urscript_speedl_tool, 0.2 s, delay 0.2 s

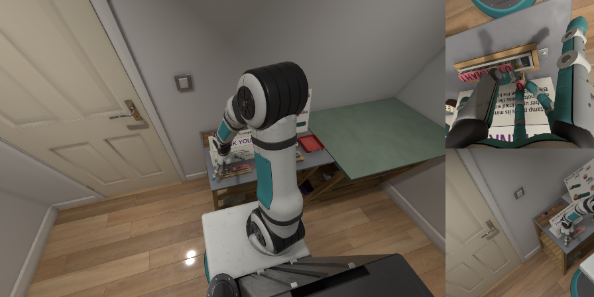R 16 755 448, 7 100 7, -57 -2 82, 21, tips 0 -18 147, 104 -34 136, 11 15 146, -11 16 147, -106 -34 135. Base. Camera 818, 0 80 60, 100 0 0

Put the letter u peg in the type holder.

speedl(in_tool([0.020, -0.038, 0.034, 0.05, 0.02, -0.01]), a=5)
rq_move(244)
set_thumb([0.000, 0.000, 0.000])
set_index([0.000, 0.000, 0.000])
set_middle([0.000, 0.000, 0.000])
set_ring([0.000, 0.000, 0.000])
set_little([0.000, 0.000, 0.000])
set_base([0.000, 0.000, 0.00])
